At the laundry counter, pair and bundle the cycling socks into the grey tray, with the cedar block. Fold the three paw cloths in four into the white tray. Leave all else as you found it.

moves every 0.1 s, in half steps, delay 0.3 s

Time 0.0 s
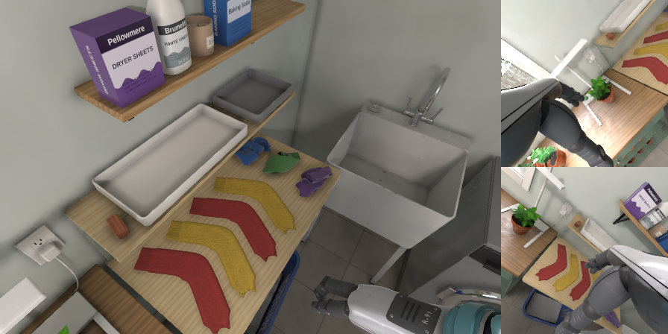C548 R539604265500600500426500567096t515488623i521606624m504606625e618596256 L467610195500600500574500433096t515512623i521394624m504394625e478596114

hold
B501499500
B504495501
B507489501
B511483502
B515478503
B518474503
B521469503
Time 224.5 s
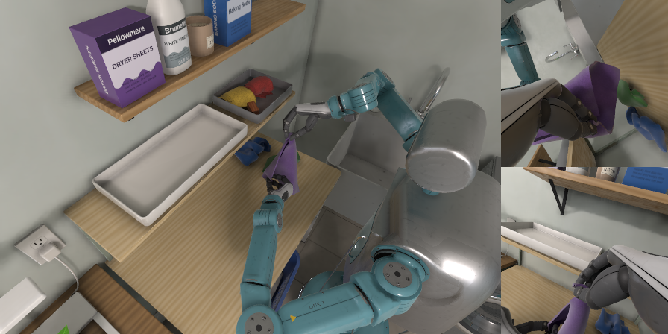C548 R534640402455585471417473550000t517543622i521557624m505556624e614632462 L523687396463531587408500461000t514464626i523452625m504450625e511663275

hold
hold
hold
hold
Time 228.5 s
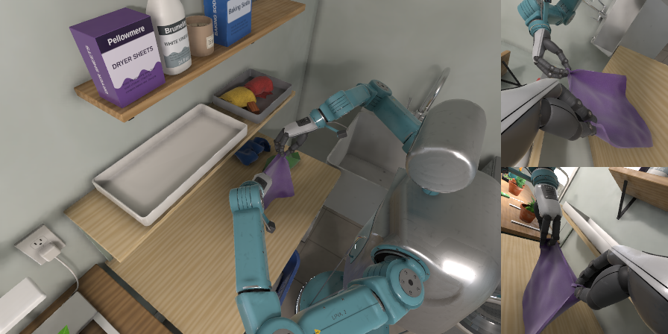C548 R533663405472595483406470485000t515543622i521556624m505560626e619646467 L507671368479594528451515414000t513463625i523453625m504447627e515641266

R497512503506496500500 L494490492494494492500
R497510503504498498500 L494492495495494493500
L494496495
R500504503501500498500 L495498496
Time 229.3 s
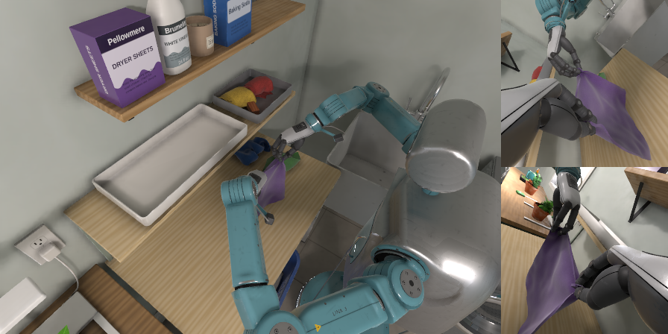C548 R531668405474596486407471475001t515543622i521556624m505561626e617648467 L506668365488597519460512409000t512463625i523453625m504445628e515638268

hold
hold
hold
hold
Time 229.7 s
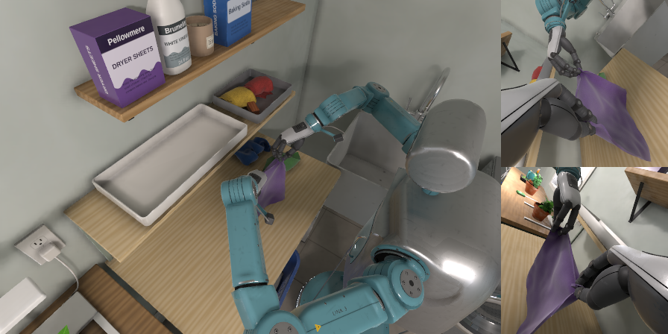C548 R531668405474596486407471475001t515543622i521556624m505561626e617648467 L506668365488597519460512409000t512463625i523453625m504445628e515638268

hold
hold
hold
hold
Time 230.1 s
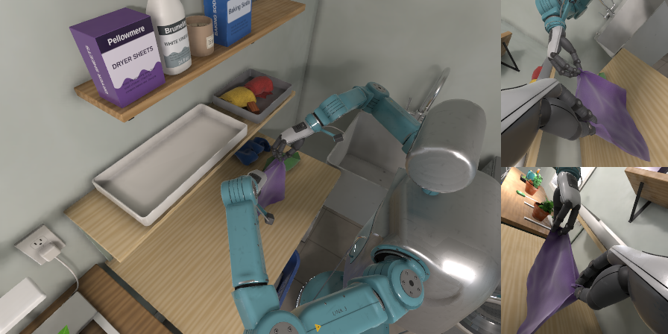C548 R531668405474596486407471475001t515543622i521556624m505561626e617648467 L506668365488597519460512409000t512463625i523453625m504445628e515638268

hold
hold
R506502500 L501502496
R511504496501500498500 L505504491500500500500
R518508489504500498500 L514506483499502502500
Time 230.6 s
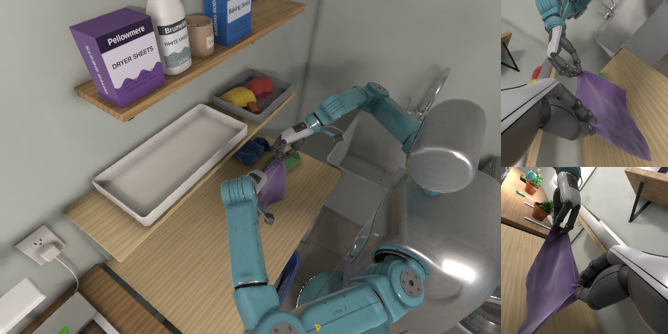C548 R531668405474596486407471475001t515543622i521556624m505561626e617648467 L506668365488597519460512409000t512463625i523453625m504445628e515638268

R524512481505498497500 L521508478499504502500
R532514475507498495500 L528510474498504499500e513502472
R536514470508496496500 L533514470498504499500
R537514469508496496500 L534514469498504499500
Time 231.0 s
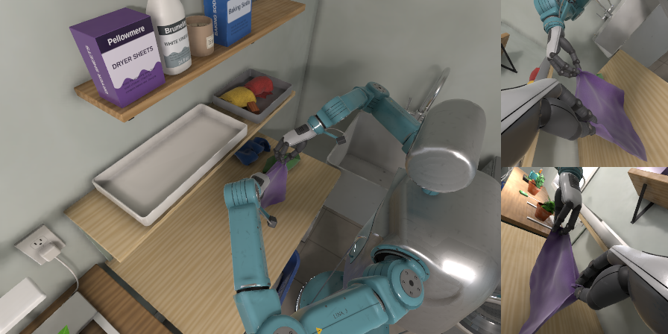C548 R534669402475596487408472474001t515543622i521556624m505561626e617648467 L508669363488598518458511410000t512463625i523453625m504445628e516639267

R533516470507496495500 L532516469498506499500
R526518475505496497500 L524516475498506499500
R519520484505498497500e494492495 L517518483
R505524497 L502522494500502500500
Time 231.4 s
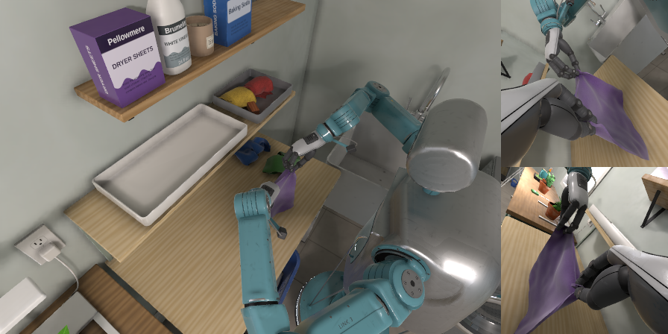C548 R541672396477597491408475469001t515543622i521556624m505561626e617647466 L515672357489598517455511411000t512463625i523453625m504446627e518640261

R493526505503500497500 L489526504
R483528514 L480528512
R477528517 L477528515
R476530519 L473528516
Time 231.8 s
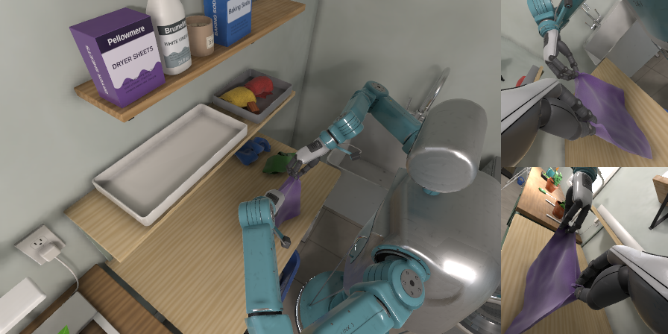C548 R544676393479597493408478466001t515543622i521556624m505561626e615646466 L518676354490598517453510412000t512463625i523453625m504446627e520643257

R476530519 L473530516
R475530520502500501500 L473530516500500503500
R475528520 L472528518
R475528520504500501500 L472526518500502503500e489502519
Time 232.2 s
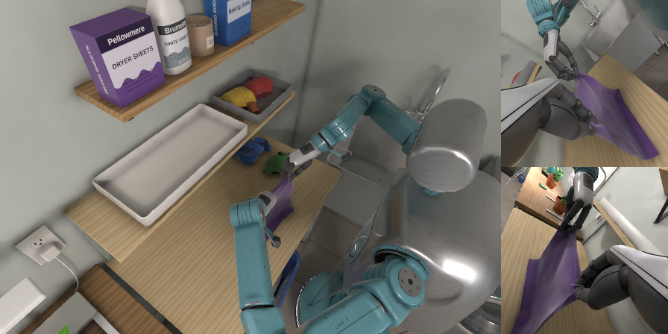C548 R539682396479598494408479466001t515543622i521556624m505561626e615650466 L513682358490598517453510412000t512463625i523453625m504446627e518644260

R473528519507500501500 L470526517499502504500e489500522
R473528519507500501500 L470526517500502506500e490500521
R475526520507500501500 L472526518
R475526520 L472526518502502504500
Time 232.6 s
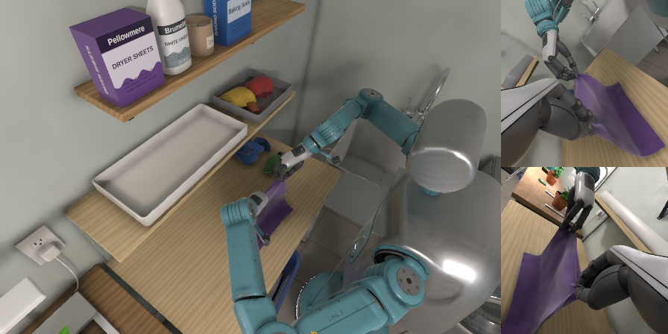C548 R533688400478598495409478464001t515543622i521556624m505561626e614654466 L507688361490598516452509413000t512463625i523453625m504446627e515645264

R472528521506500502500 L472526518500502506500
R472528521507500501500 L472526518500502506500
R475528520507500501500 L470526517500500506500
R475526520507500501500 L470526517500500506500
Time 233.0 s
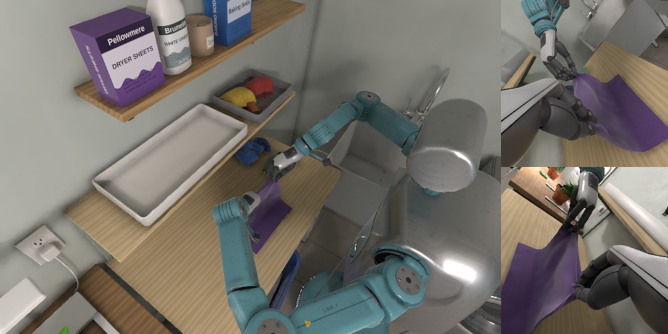C548 R528693404478597499410479463001t515543622i521556624m505561626e613656464 L502693365487598517450508414000t512463625i523453625m504446627e513646269

R473526522507500501500 L472526518500502506500
R476524519506500502500 L473524516
R480522517504500501500 L476520513502500504500
R487516512504502501500 L484514510502500504500
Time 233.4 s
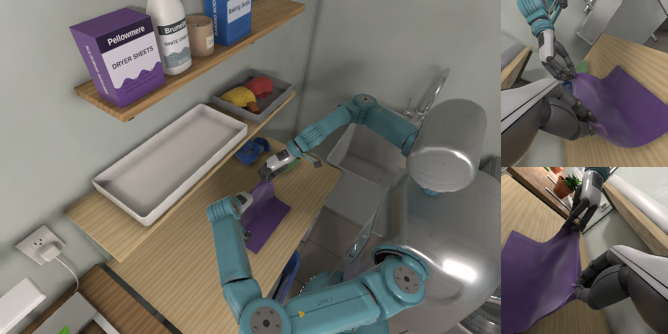C548 R522699408477597503410480461001t515543622i521556624m505561626e610658463 L496699369485597517449507414000t512463625i523453625m504446627e511648274

R492510509 L489508507
L493504502
R499502504
hold
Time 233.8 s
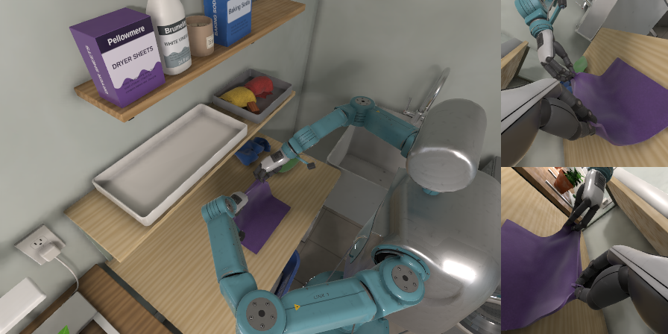C548 R518703410475597506411480460001t515543622i521556624m505561626e609660462 L492702372483597517448506415000t512463625i523453625m504446627e510650278

hold
R504504501503500500500 L501502496500502503500
R508504496504500498500 L505504494500502506500
R515506492507498498500 L513508490502502507500
R522508487508496499500 L520510486501504508500
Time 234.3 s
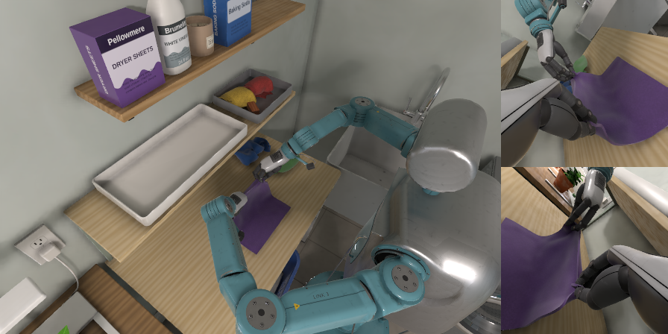C548 R517703411475597507411480460001t515543622i521556624m505561626e609660462 L491703372483597517448506415000t512463625i523453625m504446627e509650279

R528512482511496499500 L524512481501506511500e508494475
R532514478511496499500 L528512479500506513500
R532516478511496499500 L531514479500506513500
R531516479511494499500 L531516479501506511500
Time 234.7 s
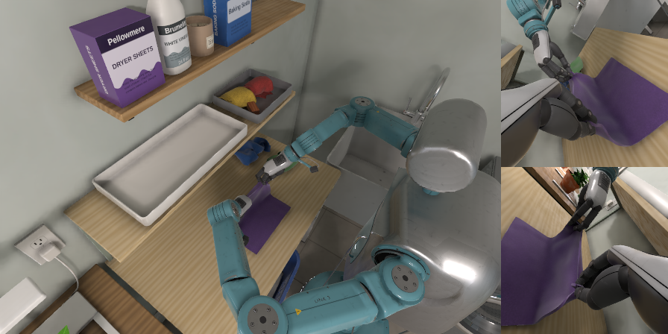C548 R521704408475596511412482456001t515543622i521556624m505560626e609660462 L495704370478596518445503416000t512463625i523453625m504446627e510650276

R531520479513494498500 L530520481501506511500
R531522479513494498500 L528522479499506510500
R530524481511494499500 L527524481499508510500
R530524481511494499500 L527526481498508509500
